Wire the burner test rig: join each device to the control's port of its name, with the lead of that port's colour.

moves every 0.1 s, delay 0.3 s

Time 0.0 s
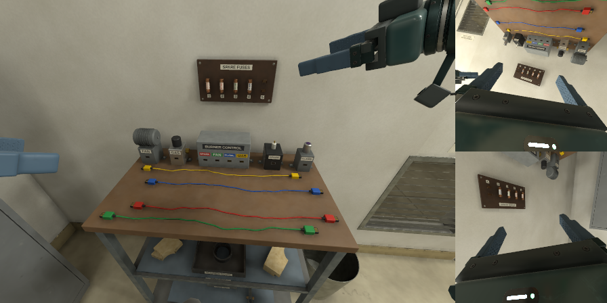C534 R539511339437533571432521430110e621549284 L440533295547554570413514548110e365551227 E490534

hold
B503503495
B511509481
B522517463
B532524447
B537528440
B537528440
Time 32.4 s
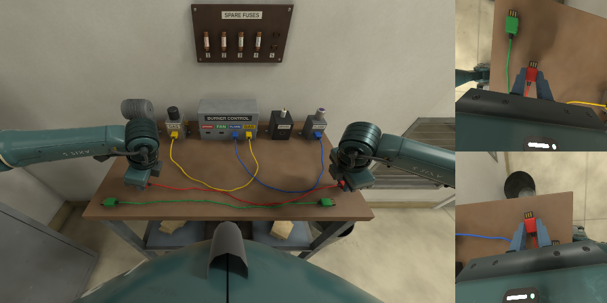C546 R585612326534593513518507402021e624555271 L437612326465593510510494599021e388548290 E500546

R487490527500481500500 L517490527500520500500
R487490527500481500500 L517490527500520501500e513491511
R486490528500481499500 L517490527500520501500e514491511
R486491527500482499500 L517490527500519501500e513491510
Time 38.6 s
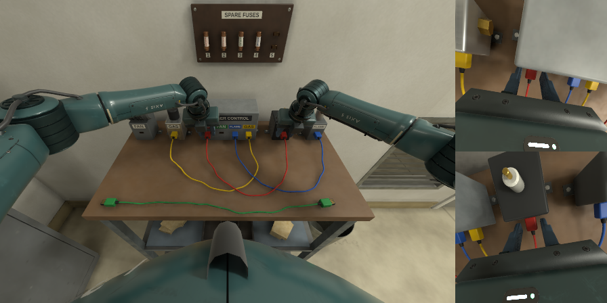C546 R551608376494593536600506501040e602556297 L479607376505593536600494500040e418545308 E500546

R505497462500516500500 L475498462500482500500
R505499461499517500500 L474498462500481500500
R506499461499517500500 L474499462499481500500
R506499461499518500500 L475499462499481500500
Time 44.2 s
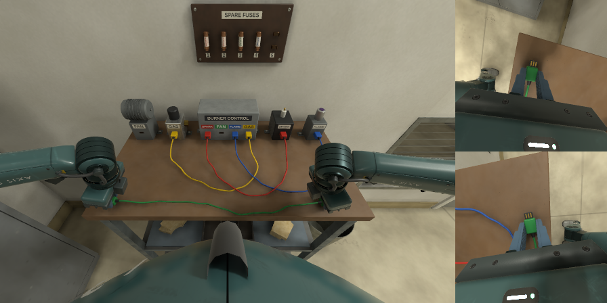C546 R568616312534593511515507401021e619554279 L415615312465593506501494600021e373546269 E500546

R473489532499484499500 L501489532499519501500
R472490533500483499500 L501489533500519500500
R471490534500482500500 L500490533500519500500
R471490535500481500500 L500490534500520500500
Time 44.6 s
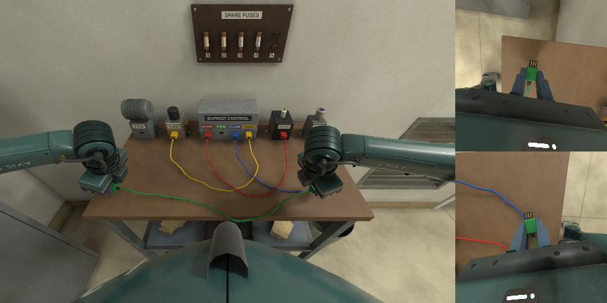C546 R559610322532593516532505406021e612552288 L416609322466593513521495598021e374544272 E500546

R471490535500481500500 L500490534500520501500
R471490535500481499500 L500489534500520501500
R470491534500482499500 L501490533500520501500e505492509
R469492532500482499500 L501491532500520501500
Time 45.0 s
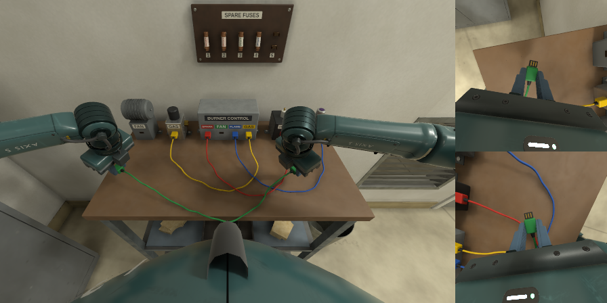C546 R547606336528593523556504417021e603550297 L416605336470593521547496588021e376542275 E500546

R465494528500481500500 L500493528500520501500
R461496525500481500500 L501496524500520500500
R458499521499482499500 L500498520500520500500
R455500518499482499500 L500500518500520501500
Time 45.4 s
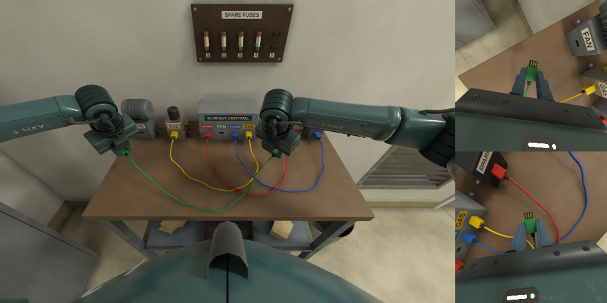C546 R534602349521593529576503435021e591548304 L416601349476593528571497571021e378540279 E500546

R454501517500482500500 L500501516500520501500
R453501517500482500500 L501501516500520501500
R453501517500481500500 L501501516499519501500
R454501517500481499500 L501501517499519501500
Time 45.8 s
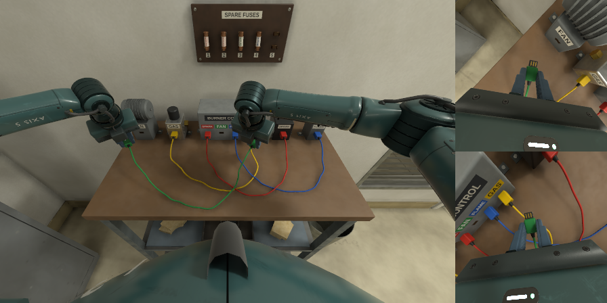C546 R515602357514593533590501457021e577547310 L416601357484593533588498548021e379540280 E500546

R459504516500482499500 L501502516500519500500
R466507515500484500500 L500505516501519500500
R478513513500486500500 L501511514500517501500
R488517512500489500500 L502517512500514501500
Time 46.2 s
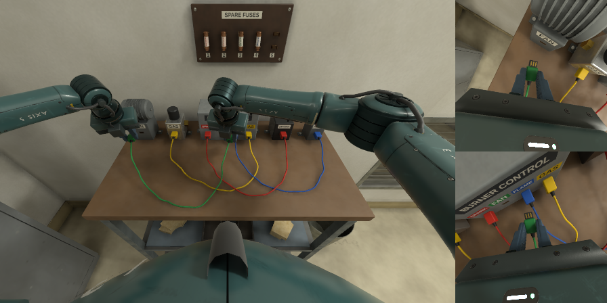C546 R497603364506593535598500482021e561547312 L417602364493593535598499522021e380541281 E500546

R496517509500493500500 L501518509500509500500
R499513505500496500500 L499514506500505500500
R500508502 L500508503
R500503501 L501504502
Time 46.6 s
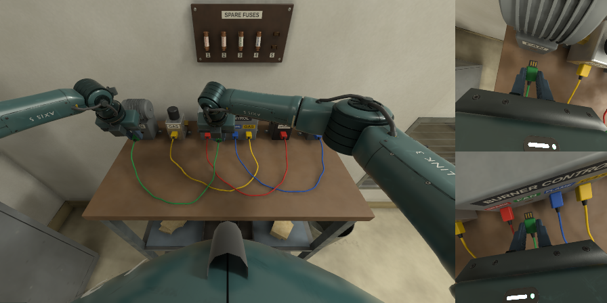C546 R490609369501594535600500498021e555550312 L417608369499593536600500502021e382543283 E500546

R501501501
hold
hold
hold
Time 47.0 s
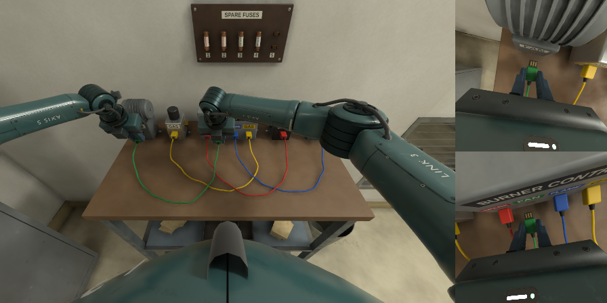C546 R490612370500594535600500500021e554551312 L417610370500594535600500500021e383544285 E500546

hold
R502500503 L498500503499501498500
R504499506500499500500 L497501506499501497500
R505499508 L496502508499501496500
R505499509501499500500 L497502508499501496500
R503500509 L498501508
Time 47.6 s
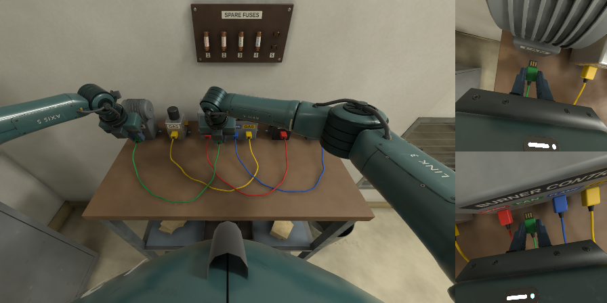C546 R491612371500594535600500500021e555551312 L416610371502594535600498499021e383545285 E500546

R501500509 L500500509
R500500509501500499500 L500500510501500500500
R500500511502500499500 L500499511502500500500
R501500513 L500499513503500500500
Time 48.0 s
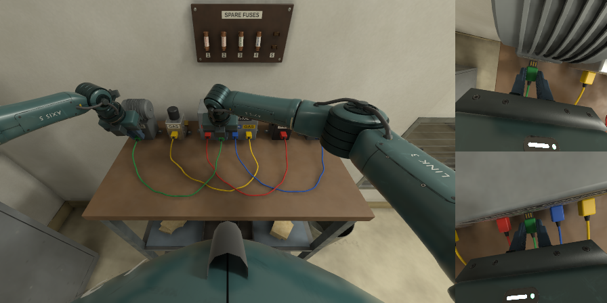C546 R492611374500593536600500501021e554551312 L415611374506594533600494498021e385546287 E500546

R501500515503500500500 L500499514504500500500
R501500516 L500499516
R501500514504500501500 L500499514504500500500
R501500512 L500499511503500500500
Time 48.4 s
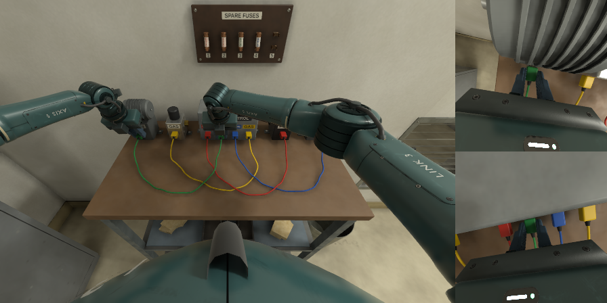C546 R492611378501593536600499501021e551551313 L415611378506594534600494498021e387546290 E500546

R501500508503500501500 L500499507503500500500
R500500503501500500500 L499499502502500500500
R501500499500500500500 L500499498500500500500
R501500498 L500499497
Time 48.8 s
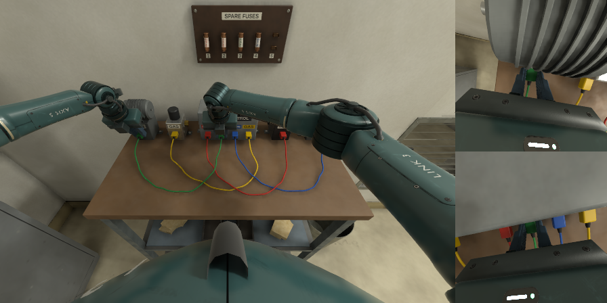C546 R492611378500593536600499501021e551551313 L415611378506594534600494499021e387547290 E500546

hold
hold
R501500499499500500512 L500499498500500500512
hold
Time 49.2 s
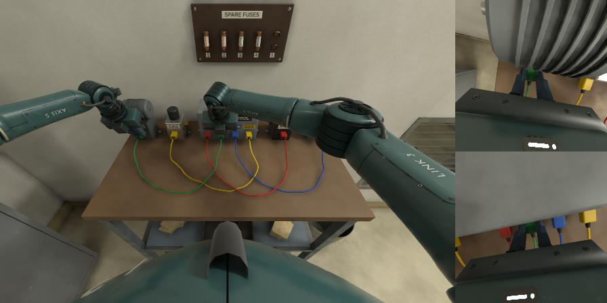C546 R492611376500593536600499501021e552551312 L415611376506594534600494499021e386546288 E500546

R500499500500500500500 L500499499
R499498501 L499500501
R500492499 L500499501
R502485494500500500507 L500496500e500495500
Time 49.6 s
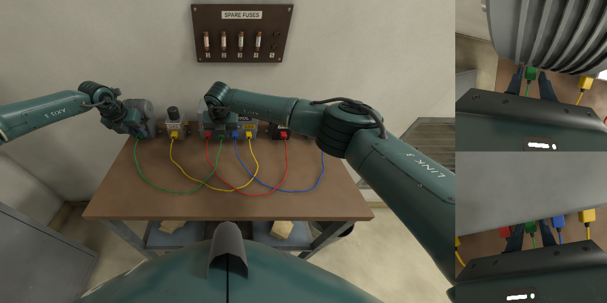C546 R492611376500593536600499501033e552551312 L415611376506594534600494499033e386546288 E500546

R507477486 L500489497
R513474478 L499484494500500500507
R520472470 L499481488
R525471464 L499478482
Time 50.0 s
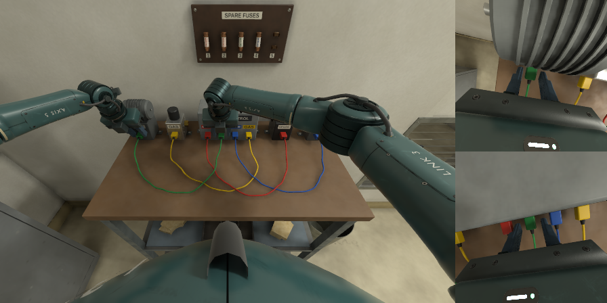C546 R493606374500593536600499501040e556548312 L415610376506594534600494499033e386545288 E500546

R528471462 L500476475
R528472461 L500476470
R528472462 L500476468
R530474465 L500477468499501500500
